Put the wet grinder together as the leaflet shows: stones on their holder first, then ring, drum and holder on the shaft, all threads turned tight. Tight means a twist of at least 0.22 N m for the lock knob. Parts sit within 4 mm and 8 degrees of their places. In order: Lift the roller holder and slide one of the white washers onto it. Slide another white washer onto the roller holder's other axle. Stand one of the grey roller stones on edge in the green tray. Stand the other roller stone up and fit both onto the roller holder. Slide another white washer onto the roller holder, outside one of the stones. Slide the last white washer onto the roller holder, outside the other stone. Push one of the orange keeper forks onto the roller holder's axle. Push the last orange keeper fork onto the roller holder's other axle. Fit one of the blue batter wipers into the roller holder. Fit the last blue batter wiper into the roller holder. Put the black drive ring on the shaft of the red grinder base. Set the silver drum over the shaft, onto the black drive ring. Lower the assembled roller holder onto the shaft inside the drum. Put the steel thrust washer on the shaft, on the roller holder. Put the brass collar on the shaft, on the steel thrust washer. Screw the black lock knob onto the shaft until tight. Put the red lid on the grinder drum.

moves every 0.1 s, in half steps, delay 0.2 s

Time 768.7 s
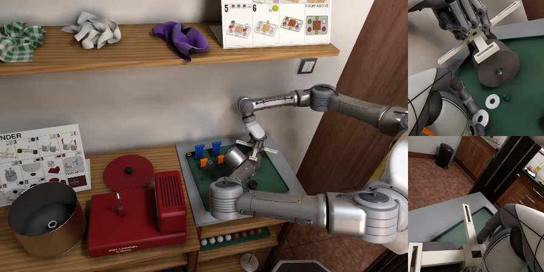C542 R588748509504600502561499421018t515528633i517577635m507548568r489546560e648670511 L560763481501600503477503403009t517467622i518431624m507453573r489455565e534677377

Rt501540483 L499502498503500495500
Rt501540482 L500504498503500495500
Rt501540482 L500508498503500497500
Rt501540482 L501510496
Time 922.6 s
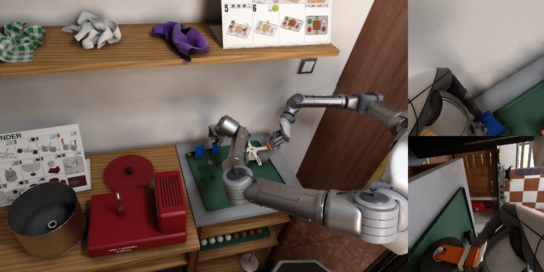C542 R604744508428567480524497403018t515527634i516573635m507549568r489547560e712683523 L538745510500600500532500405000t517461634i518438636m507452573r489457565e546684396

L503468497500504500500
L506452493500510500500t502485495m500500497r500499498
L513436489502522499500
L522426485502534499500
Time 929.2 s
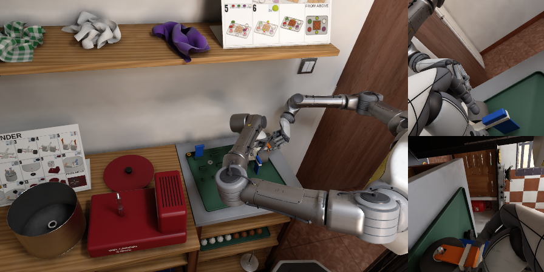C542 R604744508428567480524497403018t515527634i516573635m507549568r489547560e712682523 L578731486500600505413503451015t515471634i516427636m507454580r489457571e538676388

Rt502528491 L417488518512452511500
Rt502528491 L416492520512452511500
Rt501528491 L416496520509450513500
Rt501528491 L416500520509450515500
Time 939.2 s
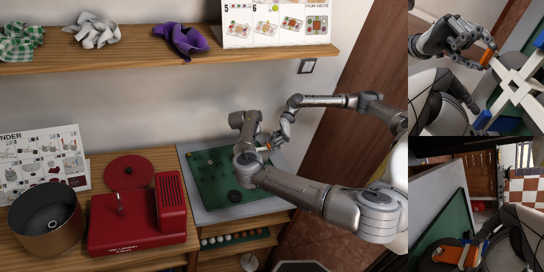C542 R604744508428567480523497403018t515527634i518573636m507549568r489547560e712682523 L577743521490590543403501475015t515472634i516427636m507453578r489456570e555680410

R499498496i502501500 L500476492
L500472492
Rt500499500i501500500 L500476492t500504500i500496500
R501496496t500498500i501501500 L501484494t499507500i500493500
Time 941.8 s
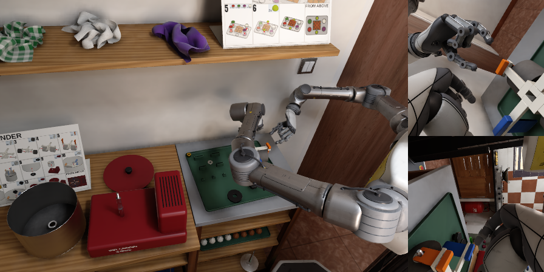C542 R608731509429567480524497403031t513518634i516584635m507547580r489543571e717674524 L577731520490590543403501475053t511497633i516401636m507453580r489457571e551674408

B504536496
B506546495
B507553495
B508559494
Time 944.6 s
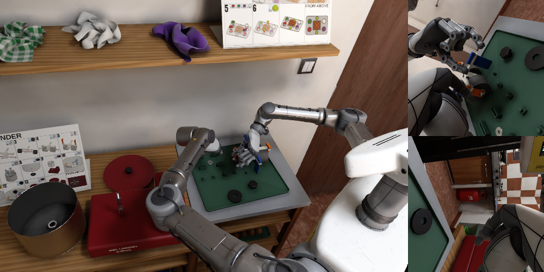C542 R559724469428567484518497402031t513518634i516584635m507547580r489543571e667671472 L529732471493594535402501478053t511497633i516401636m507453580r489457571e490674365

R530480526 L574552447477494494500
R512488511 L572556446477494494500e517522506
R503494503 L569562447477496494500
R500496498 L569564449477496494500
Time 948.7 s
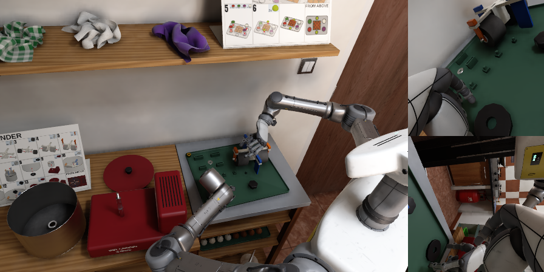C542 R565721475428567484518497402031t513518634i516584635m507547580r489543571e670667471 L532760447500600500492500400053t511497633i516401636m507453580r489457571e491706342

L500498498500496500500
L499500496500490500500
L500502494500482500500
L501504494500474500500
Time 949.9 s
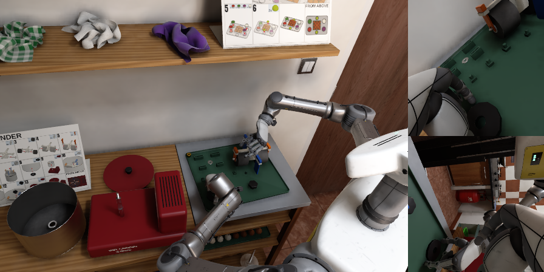C542 R565721475428567484518497402031t513518634i516584635m507547580r489543571e670667471 L535765447500600500514500401047t512492634i516404636m507453580r489457571e500715341

Lt501496500
Lt501497500i501505500
Li500505500
Lt500497500i500505500
Li500505500
Li500506500
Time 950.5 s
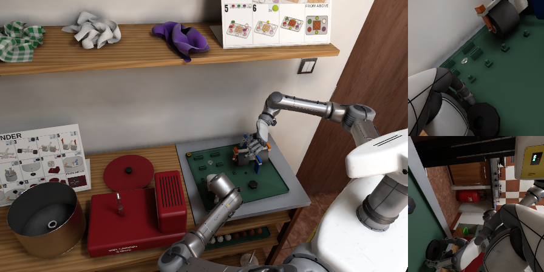C542 R565721475428567484518497402031t513518634i516584635m507547580r489543571e670667471 L535765447500600500514500401043t512489634i516406635m507453580r489457571e500715341

hold
Lt500497500i500506500
Li500501500
Lt500499500i501503500
Lt500494500i501508500m500500498r500500498
Lt500489499i501513499m500500496r500500497
Lt500488499i501514499r500500497
Lt500488499i501514499m500500497r500500497
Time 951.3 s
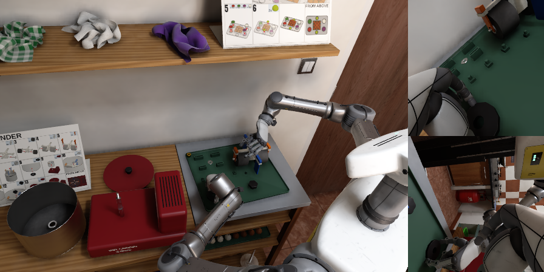C542 R565721475428567484518497402031t513518634i516584635m507547580r489543571e670667471 L535765447500600500514500401039t512487634i516411635m507453577r489457569e500715341

Lt500487499m500500497r500500497
Lt500487499m500500497r500500497
Lt500487499m500500497r500500497
L499498496t500488499m500500497r500499497
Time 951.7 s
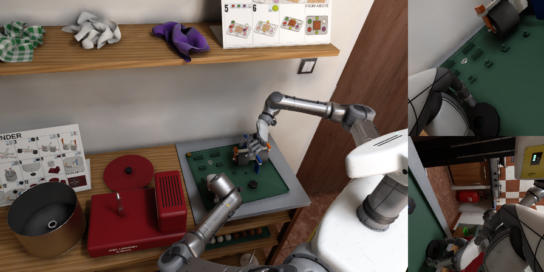C542 R565721475428567484518497402031t513518634i516584635m507547580r489543571e670667471 L535765447500600500514500401039t512487634i516411635m507453574r489457566e500715341

L499494498t500488499i501514499m500500497r500499497
L500488498t500488499m500500497
L500482498t500487499m500499497r500499498
L500480498t500487499e492488506
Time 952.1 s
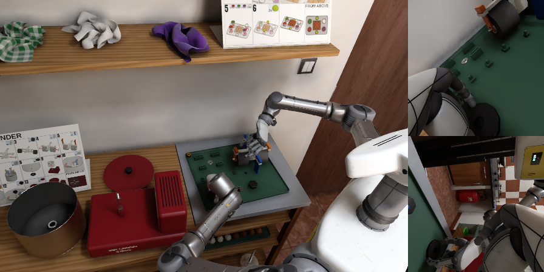C542 R565721475428567484518497402031t513518634i516584635m507547580r489543571e670667471 L535764447500600500514500401039t512487634i516412635m507453570r489456562e500715342

L500482498t500487499r500499499e492488506
L500486498t500487498m500499499r500498499
L499490498t500487498
Lt500487498
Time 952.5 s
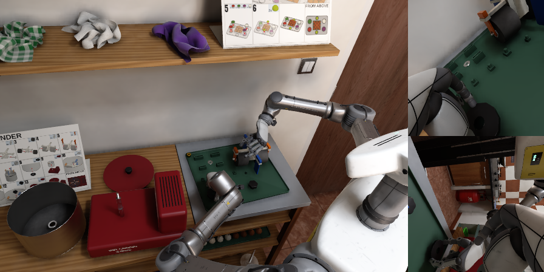C542 R565721475428567484518497402031t513518634i516584635m507547580r489543571e670667471 L535761447500600500514500401039t512487634i516412635m507452568r489454560e498713342

Lt500487499
Lt500487499
Lt500487499
L501494496t500487499
L497480495t500487499
L494460492t500487499
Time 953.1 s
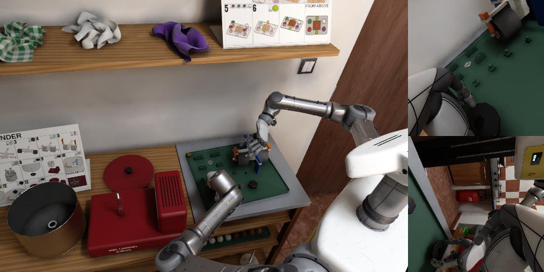C542 R565721475428567484518497402031t513518634i516584635m507547580r489543571e670667471 L535761447500600500514500401040t512487634i516412635m507451568r489453560e498713342

L489430487t500486499
L482404481t500486499e460458502
L473388477t500487499e452446500
L464382470500498500500t500487499e451444498
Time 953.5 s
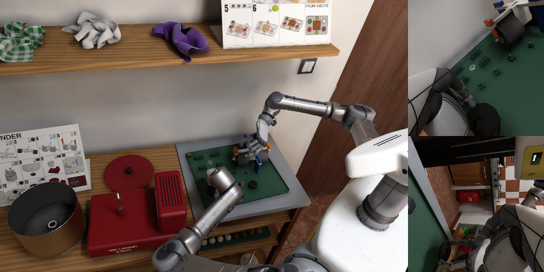C542 R565721475428567484518497402031t513518634i516584635m507547580r489543571e670667471 L533750445500600500514500401040t512487634i516412635m507451568r489453560e493707342

L457384466500494500500t500487499e454444494
L449386464498492500500t500487499e453442490
L443390463498490500500t500487499e454438486
L438394459498488500500t500487499
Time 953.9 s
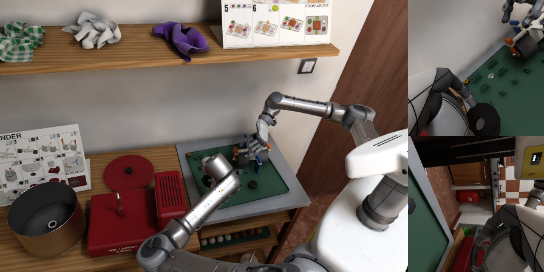C542 R565721475428567484518497402031t513518634i516584635m507547580r489543571e670667471 L523723439500600501518501402040t512487634i516412635m507451568r489453560e482696340

L428400457498488500500t500487499
L422408457498486500500t500487499
L414416455498484500500t500487499
L409428454498482501500t500487499
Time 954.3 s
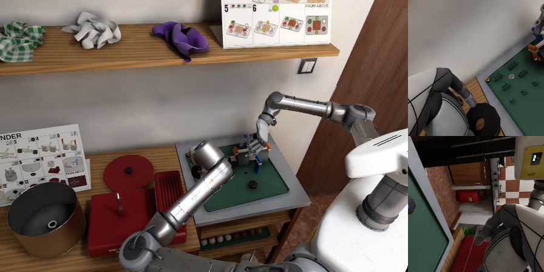C542 R565721475428567484518497402031t513518634i516584635m507547580r489543571e670667471 L509702430500600501527501404040t512487634i516412635m507451568r489453560e473684333

L400440454500482502500t500486499
L394454454500482500500t500487499
L392470454500480500500t500487499
L390484455500480500500t500487499
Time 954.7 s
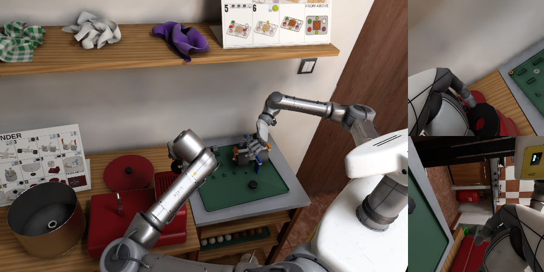C542 R565721475428567484518497402031t513518634i516584635m507547580r489543571e670667471 L488690421500600500539500408040t512487634i516412635m507451568r489453560e466676322

L387504459500480502500t500487499
L388520461500480502500t500487499
L393534465500480502500t500487499
L401548467500480500500t500487499
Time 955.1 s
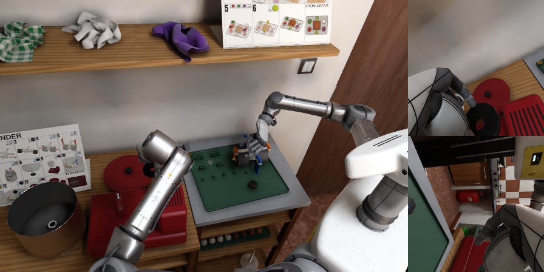C542 R565721475428567484518497402031t513518634i516584635m507547580r489543571e670667471 L463690413500600500553500415040t512487634i516412635m507451568r489453560e464674310

L414558472500480500500t500487499e504518470
L433562479501482502500t500487499
L456552487501488502500t500487499
L479536493500492502500t500487499
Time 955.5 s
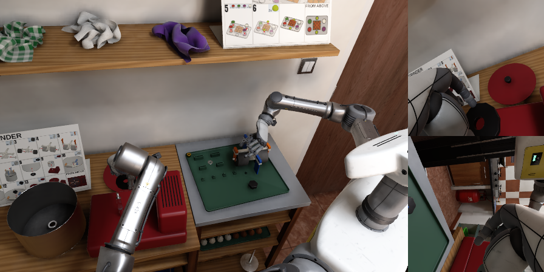C542 R565721475428567484518497402031t513518634i516584635m507547580r489543571e670667471 L446700408501600500563499422040t512487634i516412635m507451568r489453560e464678302

L493516496t500487499
Lt500487499
L502500499t500487499
Lt500487499
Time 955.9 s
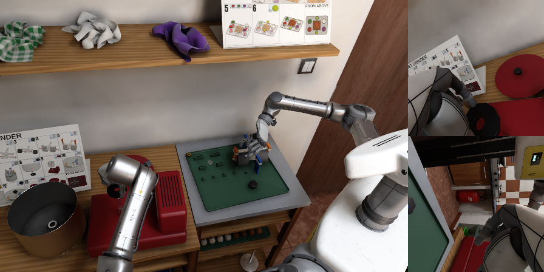C542 R565721475428567484518497402031t513518634i516584635m507547580r489543571e670667471 L441706406500600500567500425040t512487634i516412635m507451568r489453560e465680301

Lt500487499
Lt500487499
Lt500487499
Lt501487499
L503498497t501487499
Lt501487499
Lt501487499
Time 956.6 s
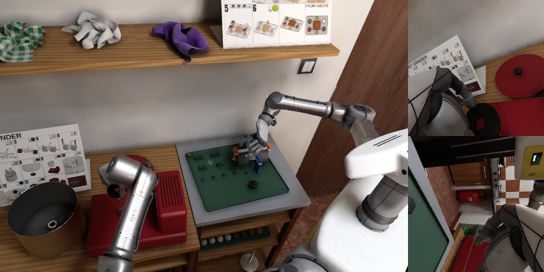C542 R565721475428567484518497402031t513518634i516584635m507547580r489543571e670667471 L442707407500600500567500425040t512487634i516412635m507451568r489453560e465680302

L500498498t501487499
L500500498t501487499
L500502498t501487499
L499508496t501487499
L499514496t501487499
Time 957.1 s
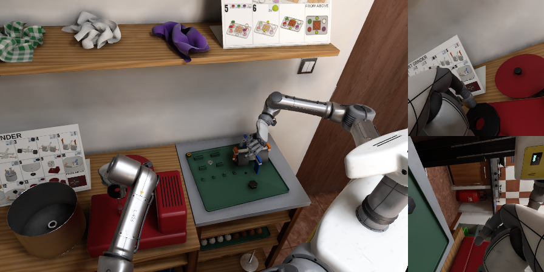C542 R565721475428567484518497402031t513518634i516584635m507547580r489543571e670667471 L442707407500600500567500425040t512487634i516412635m507451568r489453560e465680302

L499522496t501487499
L501528496t501487499
L501534496500500498500t501487499
L499544496503500495500t501487499
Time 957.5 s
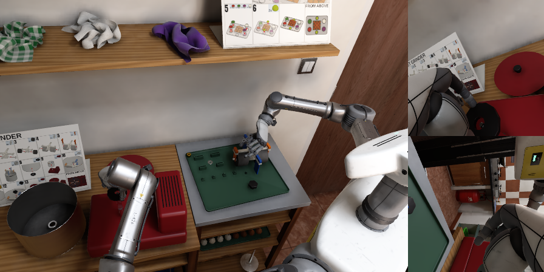C542 R565721475428567484518497402031t513518634i516584635m507547580r489543571e670667471 L441713406500600500567500425040t512487634i516412635m507451568r489453560e466683301

L497548495511500488500t501487499
L496546493520498480500t501487499
L494544492526498472500t501487499
L494544490529500468500t501487499
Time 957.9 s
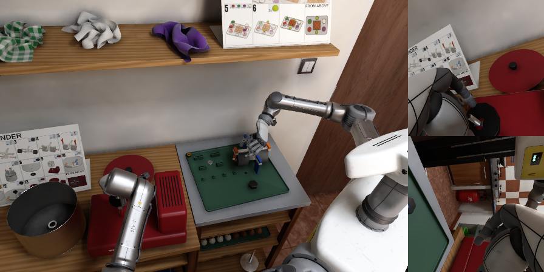C542 R565721475428567484518497402031t513518634i516584635m507547580r489543571e670667471 L441723406511599509567499426040t512487634i516412635m507451568r489453560e468689297

L496546493528500472500t501487499
L498550493520498480500t501487499
L499554496511498488500t501487499
L502558499505500495500t501487499
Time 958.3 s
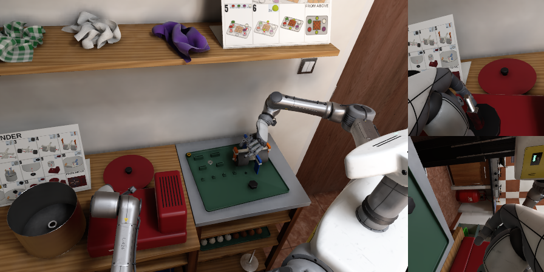C542 R565721474428567484518497402031t513518634i516584635m507547580r489543571e670667471 L441732406528593524567499426040t512487634i516412635m507451568r489453560e473696291

L502552499t501487499
L502540499t501487499
L502528499t500493500i501506500
L502516499t500501500i500500501
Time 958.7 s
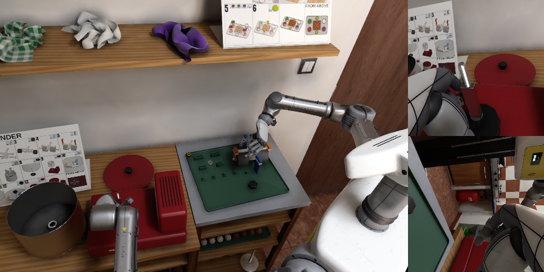C542 R565721475428567484518497402031t513518634i516584635m507547580r489543571e670667471 L441744406530592526567499426038t513486634i516412635m507451568r489453560e476702291

L503508497i500498500
Li500498500e497496503
Lt499506500i500498499
Lt499507500i500498500
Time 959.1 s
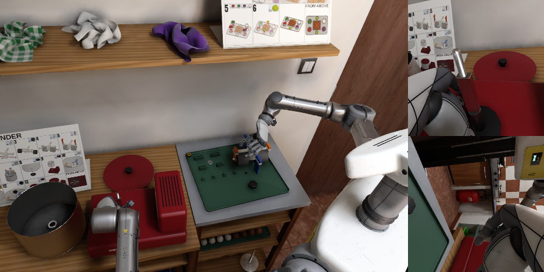C542 R565721475428567484518497402031t513518634i516584635m507547580r489543571e670667471 L441745406530592526567499426038t513485634i516411635m507451568r489453560e476702291

Lt499508500i500495500m500500501
Lt498510500i500491500m500501506r500502505
Lt499507500i500492500
Lm500500506r500501506
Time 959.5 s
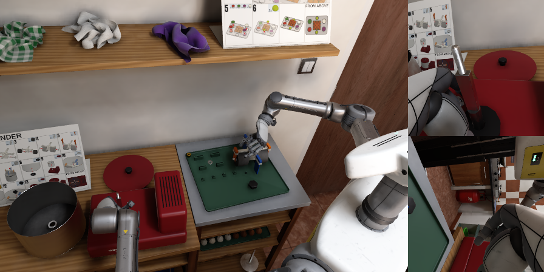C542 R565721475428567484518497402031t513518634i516584635m507547580r489543571e670667471 L441746406530592526567499426052t511496634i516404635m507452571r489454563e476702291

L500498498m500500506r500501506
R497494495500502500500t500503500i500497500 L499494498m500501506r500501505
R492488492500506500500t501506500i500494500 L497484495r500501504
R477476484500514498500t501509500i500491500 L492470490r500501502
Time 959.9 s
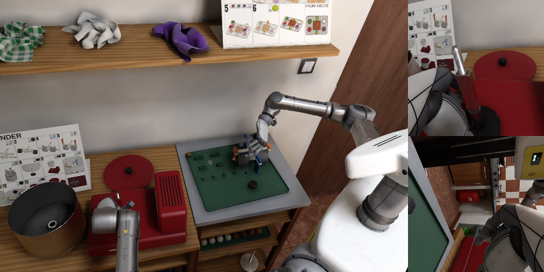C542 R564721474428567485518497402031t513518634i516584635m507547580r489543571e670667471 L441745406530592526567499426055t511498634i516401635m507453578r489456569e476702291

R457466475501522496500t502511500i500489500 L487454486
R437462463501528494500t500503500i500495500e485478509 L485448486500504502500
R422464457501532494500t500506499i501493499m500500499r500500499e470476513 L485452486497508503500
R415470453501532494500t500499500i500500501m500500501r500500501 L488460491495514505500t501496500i501504500m500500501
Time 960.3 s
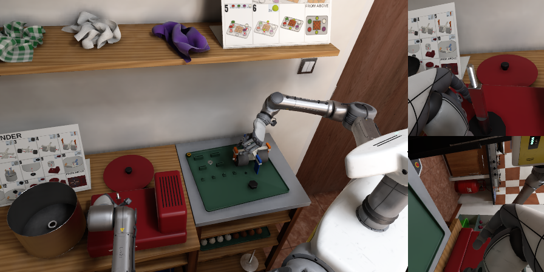C542 R554714469429570498500497400015t515528634i516573635m507547580r489543571e669663472 L438736403529592525566500425054t511498634i516401635m507453580r489457571e473697289

R415474453501532494500t501503500i500497500 L491470496494520509500t501493500i500507500
R420476457501530496500t500502501r500500501 L494478500493524511500t501490500i500510500
R426476458500526498500t501508499i501491498m500500499r500500499 L494478500493524511500t502490500i500511500
R429478461500524498500t501518495i502482495m500500497r500500497 L496476501493524511500t502489500i500511500
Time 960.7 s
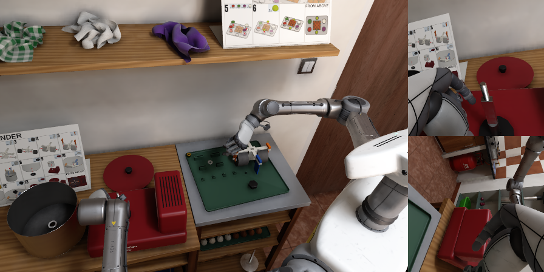C542 R538710462433573512480498402012t515531634i517570635m507547580r489543572e660659475 L436731402527595518555500417045t512491634i516408635m507453580r489457571e470690290

R433480462500524498500t500501500i499500501m500501500r500500499e435484510 L496478499493524513500t501490500i500511500
R441484466500522498500t499495501i499506502r500500501 L496478501495524513500t501491500i500511500
R452484471500518498500m500500502 L496476501495524513500t501493500i500511500
R466486479500512500500 L496478501495524513500t501493500i500507500
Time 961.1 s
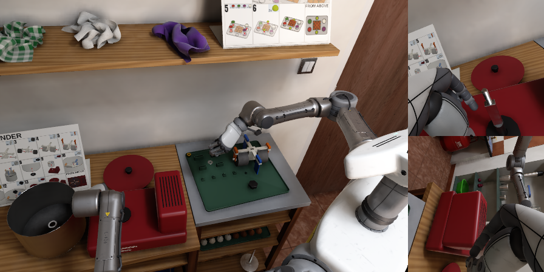C542 R523706455438575523464499407003t516537633i517565635m507547580r489543570e648656477 L434727402521597509540500408025t514479634i516421635m507453580r489457571e467685293

R481492487500508500500 L498478501497526514500t501492500i500505500
R493496494 L498478501497526514500t499501500
R499498496 L496478499497524514500t500497499i501508498m500500498r500500499
L496478501499524512500t500499500i500502500m499500500r499500500
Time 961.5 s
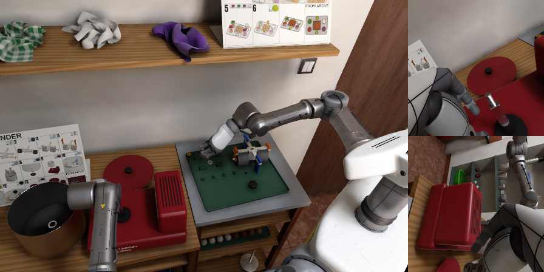C542 R518704453441576527458499409009t516533634i517568635m507547581r489543572e643657478 L432723403512599502522500402014t515472634i516429636m507453580r489457571e465681296

L496478501499524512500t501496500r500500501
L498478501498524514500m500500501r500500501
L498478500500524515500t500501500i500501500
L498480500501524513500t500496499i501506498m500500499r500500499
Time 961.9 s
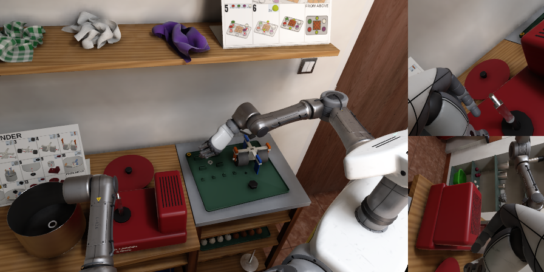C542 R518704452441576527458499409009t516533634i517568635m507547580r489543572e642658478 L430718403502600500504500400011t515470634i516431635m507453580r489457572e464677298

L496480499501522513500t500500501i500501500m500499500
L498484500499518510500t500499500i500501500
L499488498500514508500t500496499i500503499m500500499r500500499
L500492498501508504500t500499500i499498500m500500501r500500501
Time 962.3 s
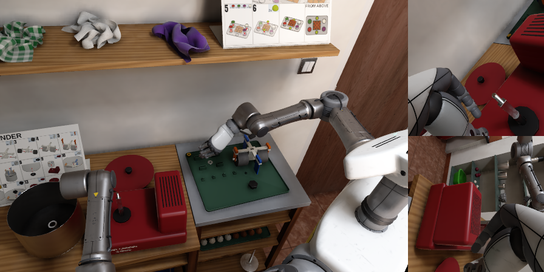C542 R518704452440576527458499409009t516533634i517568635m507547581r489543572e643658478 L429715403493600501487500401010t515469634i517433635m507453580r489457571e463675299

Lr500500501
R502498499 Lt500501501m500500501
hold
hold
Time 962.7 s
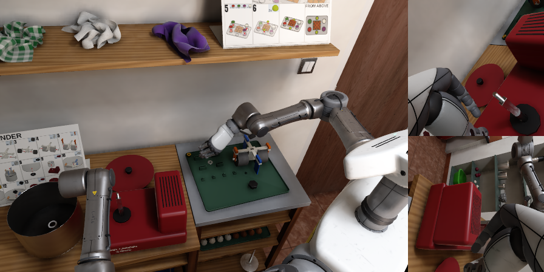C542 R518704452440576527458499409009t516533634i517568635m507547580r489543572e643658478 L429714403491600501484500401009t516467634i516432635m507453581r489457572e463674299

hold
hold
R504498499 L504496501
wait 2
L502498499
hold
B500501500
